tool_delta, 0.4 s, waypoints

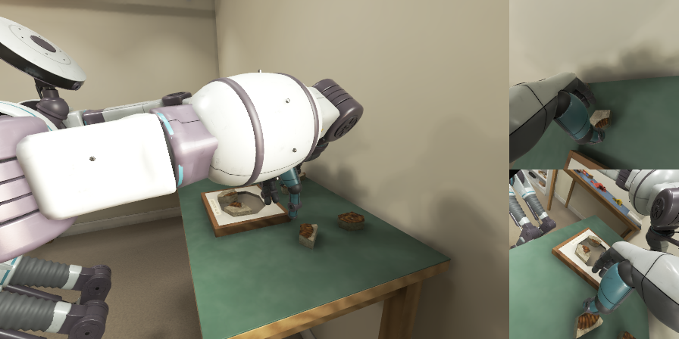R 56 254 534, 1 100 2, -50 -1 86, 67, tips 21 14 153, 30 102 155, 6 102 155. L 108 276 789, 0 100 -1, -56 0 -83, 63, tips 21 -16 153, 30 -100 155, 6 -100 155. Base. Camera 333, -1 30 95, 100 3 0

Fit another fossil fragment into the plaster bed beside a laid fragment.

R477455500501501433499t500500500m500501500 L500500500500500500499t500500500i500500500m500500500
